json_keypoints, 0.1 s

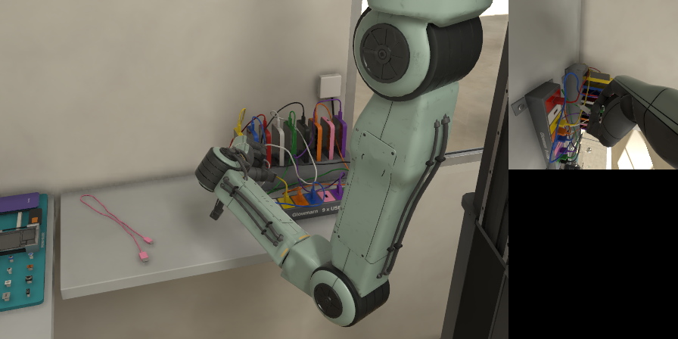R 223 -516 972, -76 -43 -49, 44 -89 10, 0, tips 23 50 128, 25 63 130, 8 55 75, -14 52 67. Camera 285 672 1612, -2 -88 -47, -100 2 -1
{"arm": {"points": [314.0, -464.4, 1030.6, 218.6, -507.1, 970.9, 227.4, -525.0, 972.9], "thumb": [22.6, 49.7, 128.3], "index": [25.3, 63.5, 130.3], "middle": [8.1, 54.5, 75.5], "ring": [-13.6, 52.0, 67.2]}}

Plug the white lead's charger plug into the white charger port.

{"arm": {"points": [302.9, -463.8, 997.7, 202.7, -510.0, 949.6, 211.8, -527.7, 951.6], "thumb": [27.4, 77.8, 107.3], "index": [31.1, 37.3, 109.3], "middle": [8.1, 54.0, 75.4], "ring": [-13.6, 51.8, 67.2]}}
